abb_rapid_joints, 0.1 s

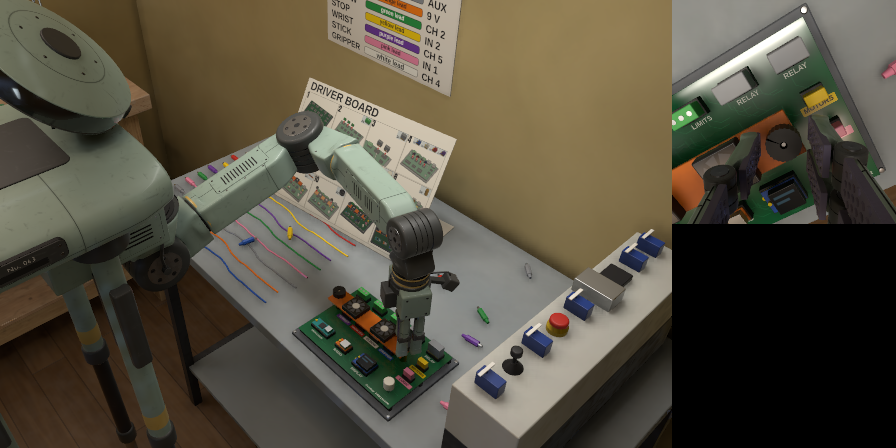R joints 3 110 83 102 69 92 -77, 490 -408 83, 0 0 -100, -50 -86 0, 33. Torso joints 616. Base. Camera -127 -913 995, 51 58 -63, 74 -67 0
MoveAbsJ [3.3,109.8,82.9,101.8,69.4,92.5,-76.5], vmax, fine, tool0;
g_MoveTo 33.4;
Set_torso [616.1];
Set_base [0.0,0.0,0.0];

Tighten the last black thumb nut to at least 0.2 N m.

MoveAbsJ [3.3,110.5,83.4,101.6,68.9,92.0,-104.3], vmax, fine, tool0;
Set_torso [615.3];
Set_base [-0.1,0.0,0.0];
